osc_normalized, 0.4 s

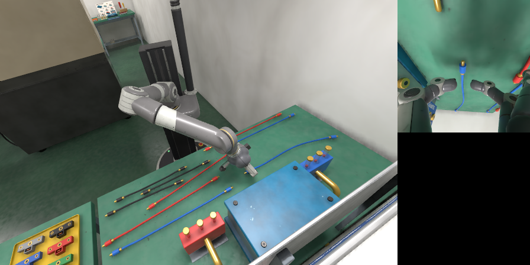R 563 348 52, -9 45 -89, -97 -26 -3, 26, tips 0 -26 158, 30 124 157, 0 24 160, -30 125 157. Base. Camera 1047 119 811, -72 3 -70, 16 98 -12

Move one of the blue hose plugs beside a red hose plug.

[0.010, -0.001, -0.187, 0.000, 0.000, 0.028, 0.66, 0.000, 0.000, 0.000, 0.000, 0.000, 0.000, 0.000, 0.000, 0.000, 0.000, 0.000, 0.000, 0.000, 0.000, 0.000]
